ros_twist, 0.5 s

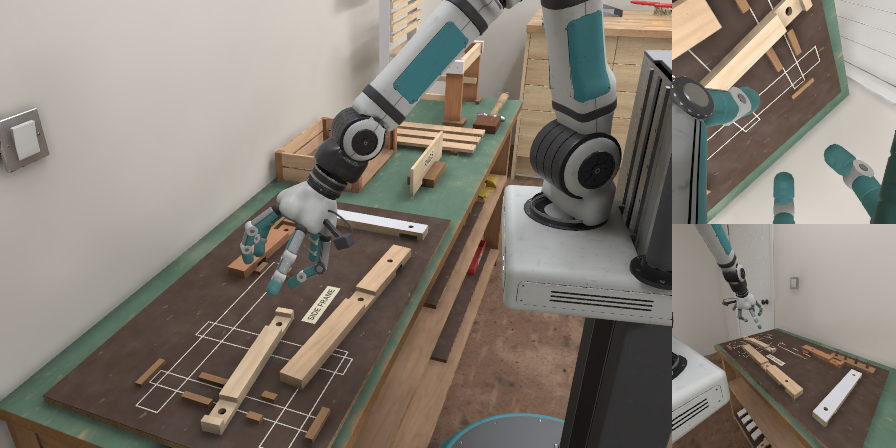R 533 258 228, 52 28 -81, 86 -16 49, 68, tips 0 -42 147, 113 -36 129, 25 34 147, -25 34 147, -113 -36 129. Base. Camera 227 1034 743, 22 -85 -47, -97 -23 -3

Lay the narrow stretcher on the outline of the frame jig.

twist: {linear: {x: 0.001, y: 0.000, z: -0.088}, angular: {x: 0.00, y: 0.00, z: 0.00}}
gripper: {position: 0.068}
thumb: {thumb_x: 0.000, thumb_y: 0.000, thumb_z: 0.000}
index: {index_x: 0.000, index_y: 0.000, index_z: 0.000}
middle: {middle_x: 0.000, middle_y: 0.000, middle_z: 0.000}
ring: {ring_x: 0.000, ring_y: 0.000, ring_z: 0.000}
little: {little_x: 0.000, little_y: 0.000, little_z: 0.000}
cmd_vel: {linear: {x: 0.000, y: 0.000}, angular: {z: 0.000}}
